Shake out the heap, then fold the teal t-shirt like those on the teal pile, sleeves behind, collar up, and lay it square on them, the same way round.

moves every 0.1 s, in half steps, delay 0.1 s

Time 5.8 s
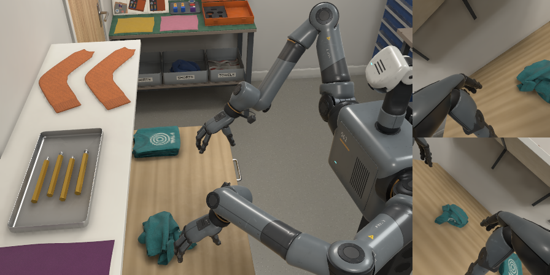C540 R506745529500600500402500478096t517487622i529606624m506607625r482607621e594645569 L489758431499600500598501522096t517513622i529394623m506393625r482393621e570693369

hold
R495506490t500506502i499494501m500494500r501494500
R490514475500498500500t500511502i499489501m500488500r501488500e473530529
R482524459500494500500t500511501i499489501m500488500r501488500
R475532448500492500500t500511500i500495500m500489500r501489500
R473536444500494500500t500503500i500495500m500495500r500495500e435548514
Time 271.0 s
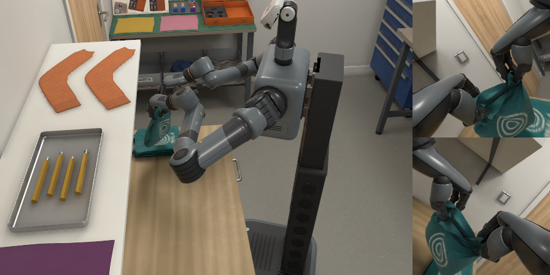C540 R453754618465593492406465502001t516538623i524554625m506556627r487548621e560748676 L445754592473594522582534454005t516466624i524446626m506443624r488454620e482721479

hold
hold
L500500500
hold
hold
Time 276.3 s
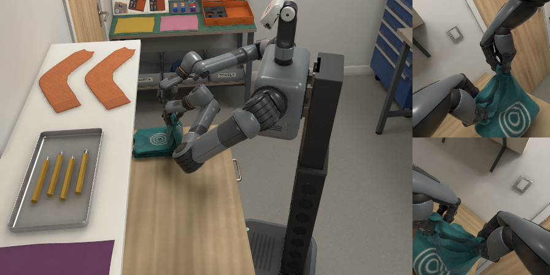C540 R451771636486597482405481475001t516538623i524554625m506556626r487548621e564733687 L458777611483598513597519484005t515466624i524447626m506443624r488454620e482741510

R473520499500500494500 L476516496502498491500
R473520499502500493500 L477516498502498491500
R473520499502500493500 L476518496500498494500e497496497
R473520499500500494500 L479518498500498494500e497494497
R473520499500500494500 L476518496500498492500
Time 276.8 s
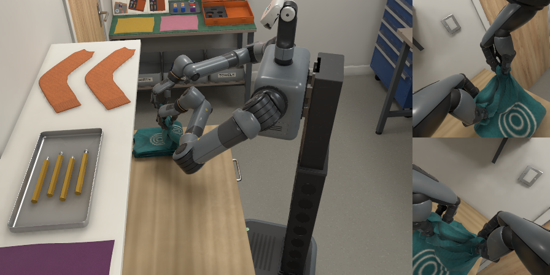C540 R444777635492598482404488476001t516538623i524554625m506556626r487548621e555735683 L452782611490599513598512485005t515466624i524447626m506443624r488454620e482741510

R475522499502500491500 L479518498502498491500
R475522499502500491500 L479520498502498491500
R475522499502500493500 L476520496500498492500
R475522499502500493500 L477520498502498491500
R475524501500502492500 L477518498502498491500
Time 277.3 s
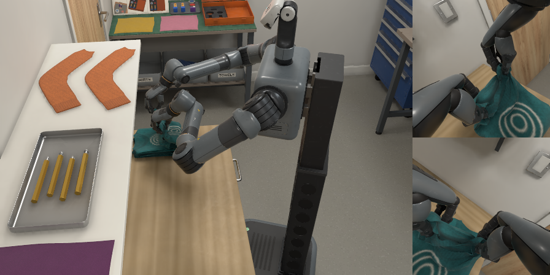C540 R437783635500598483403496475001t516538623i524554625m506556626r487548621e546736679 L445788610497599513599504488005t515466624i524447626m506443624r488454620e482741510

R475524501500502492500 L479518498500498492500
R477524498502500491500 L479518498500498492500
R477524498502500491500 L479518498502498491500
R477524500502500491500m500484492 L479518498501498489500
R477524500502500491500 L479518498501498489500
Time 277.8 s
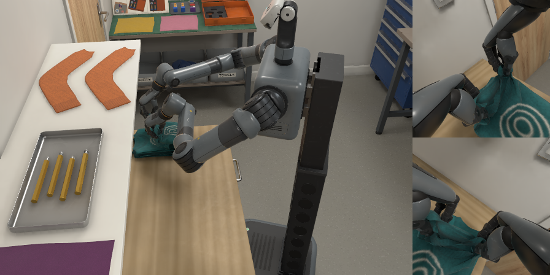C540 R431790634508598483403504476001t516538623i524554625m506556626r487548621e537737674 L439793610505599514599496490005t515467624i524447626m506444624r488454620e482741511

R479526500502500491500 L477516498501498489500
R479526500502500491500 L479514498501498489500
R484522501502500493500 L483512499500498492500
R489516499502500493500 L487508499500498494500
hold
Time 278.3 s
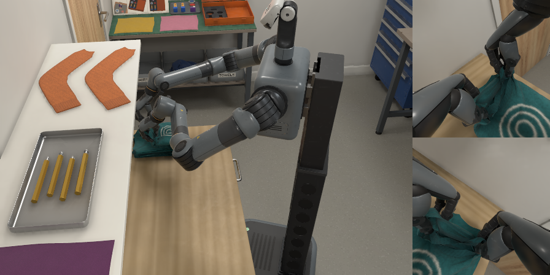C540 R425796634517597483404513475001t516537623i524554625m506556626r487548621e528737667 L434797609515598515599486492005t515467624i524447626m506444624r488454620e481741514

R498502501 L499500498
Le495494497
hold
L500498500
hold
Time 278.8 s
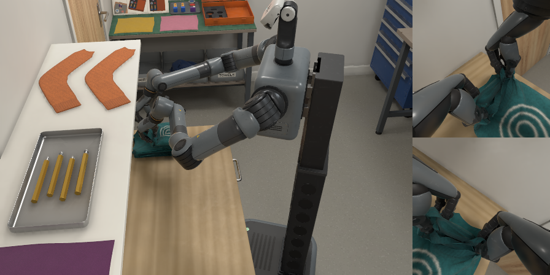C540 R425797634519597484404514475001t516537623i524554625m506556626r487548621e526736666 L433798609516598515599485492005t515467624i524447626m506444624r488454620e481740514

hold
hold
R504498501499500498500 L504498501501500496500
R507498502500500494500 L508498500500502492500
R511498503501502489500 L513496501501502489500
R515496502502500485500 L516496499501500487500
